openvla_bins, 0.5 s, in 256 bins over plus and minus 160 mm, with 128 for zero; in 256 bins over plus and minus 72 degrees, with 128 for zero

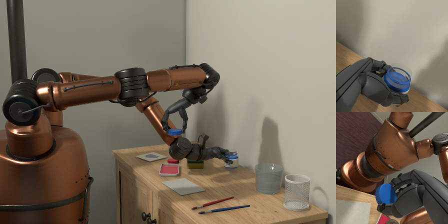R 25 63 1705, 0 98 20, -100 -1 6, 39, tips 12 13 104, 17 65 105, 3 64 105, -10 58 102. L 247 184 1925, 89 42 -16, -27 21 -94, 49, tips 13 -8 104, 18 -69 105, 3 -69 105, -11 -69 102. Camera 618, 0 -98 -20

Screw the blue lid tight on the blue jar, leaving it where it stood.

128 128 128 128 128 128 78 128 128 128 128 128 128 128 128 128 128 128 128 67 96 82 127 156 134 106 128 128 128 128 128 128 128 128 128 128 128 128
